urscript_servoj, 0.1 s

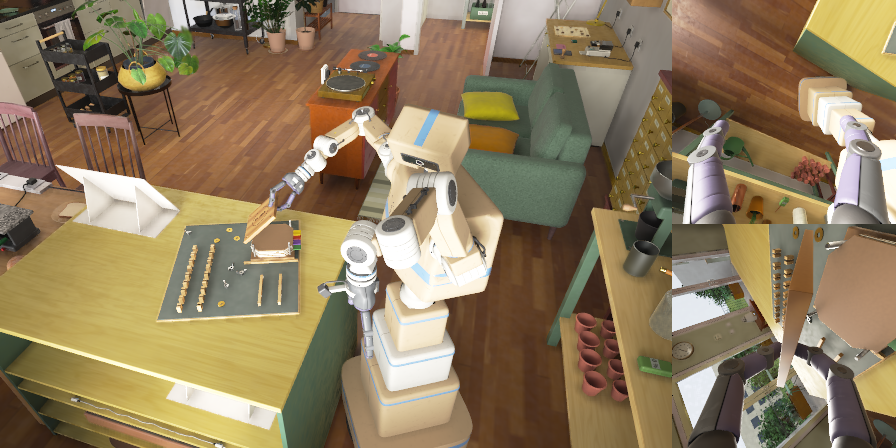R joints 67 91 -80 124 -19 -11 -74, 461 -369 216, 79 35 -51, -57 9 -82, 6, tips 0 -7 145, 0 15 145. L joints 158 1 126 77 84 72 -58, 339 424 443, 0 0 -100, 0 -100 0, 126, tips 0 75 146, 0 -74 147. Torso joints 575. Base. Camera 519 1038 1241, -16 -76 -63, -98 22 -1
servoj([1.1702, 1.5803, -1.3912, 2.1576, -0.3271, -0.1883, -1.2876]) # right
rq_move(242) # right
set_thumb([0.000, -0.007, 0.145]) # right
set_index([0.000, 0.015, 0.145]) # right
servoj([2.7489, 0.0179, 2.1975, 1.3460, 1.4723, 1.2570, -1.0107]) # left
rq_move(0) # left
set_thumb([0.000, 0.075, 0.146]) # left
set_index([0.000, -0.074, 0.147]) # left
set_torso([0.575])
set_base([0.000, 0.000, 0.0000])

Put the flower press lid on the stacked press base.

servoj([1.1343, 1.5755, -1.4198, 2.1566, -0.2698, -0.2085, -1.3334]) # right
rq_move(255) # right
set_thumb([0.000, 0.012, 0.133]) # right
set_index([0.000, -0.007, 0.136]) # right
set_base([0.000, 0.000, 0.0003])
